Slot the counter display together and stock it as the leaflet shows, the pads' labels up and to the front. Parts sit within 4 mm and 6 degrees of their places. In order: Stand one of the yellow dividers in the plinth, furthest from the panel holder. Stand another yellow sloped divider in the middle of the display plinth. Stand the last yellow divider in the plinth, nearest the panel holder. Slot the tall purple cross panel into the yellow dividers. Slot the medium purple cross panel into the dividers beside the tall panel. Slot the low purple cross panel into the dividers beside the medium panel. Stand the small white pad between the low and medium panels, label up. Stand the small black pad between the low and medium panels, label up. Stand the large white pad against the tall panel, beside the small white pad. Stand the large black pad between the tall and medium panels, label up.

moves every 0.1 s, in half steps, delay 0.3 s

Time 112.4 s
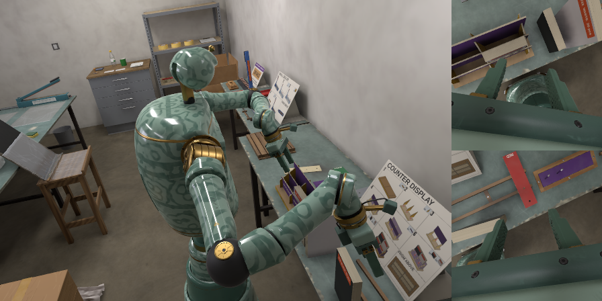C529 R567662378534592479497479402060e485624358 L542671511539591483460500408057e514625592

E476504
E444509
E411513
E392516
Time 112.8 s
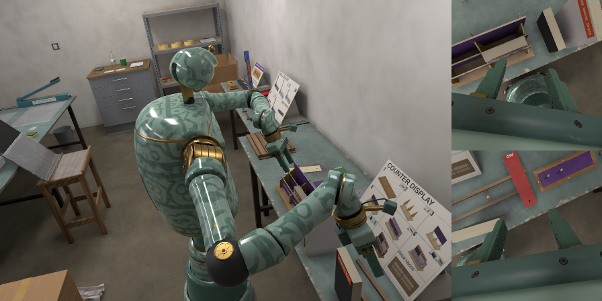C529 R567662378534592479497479402060e485624358 L542671511539591483460500408057e514625592

E391516
E412514
E445509
hold
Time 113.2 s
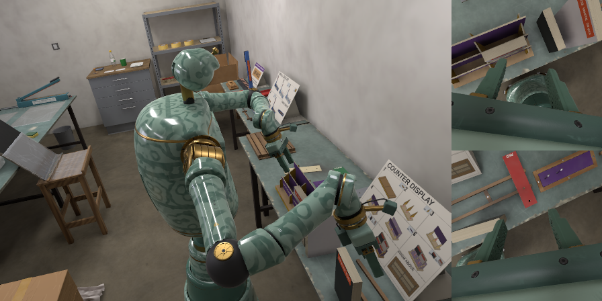C529 R567662378534592479497479402060e485624358 L542671511539591483460500408057e514625592

hold
hold
hold
hold
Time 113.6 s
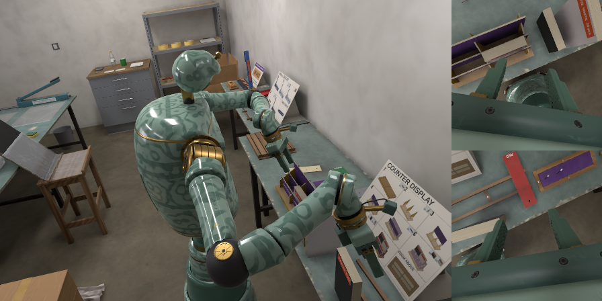C529 R567662378534592479497479402060e485624358 L542671511539591483460500408057e514625592

hold
R504504510504502496500
R510512522512502490500
R522524548522504480500
R532534574532506472500
R535536600536504472500e504544512
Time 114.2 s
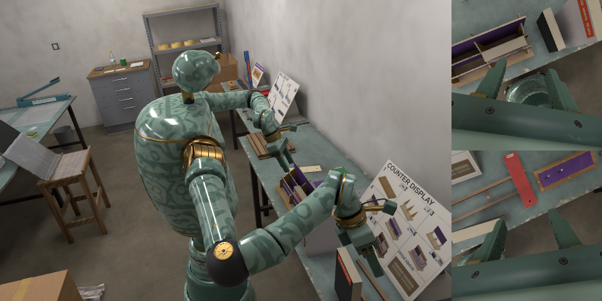C529 R567663379534592479496480402060e485624358 L542671511539591483460500408057e514625592

R535534620536500474497e516546516
R529528632532498480500e530552524
R519522634528494486500e538568536
R505518636522492492500e542578546
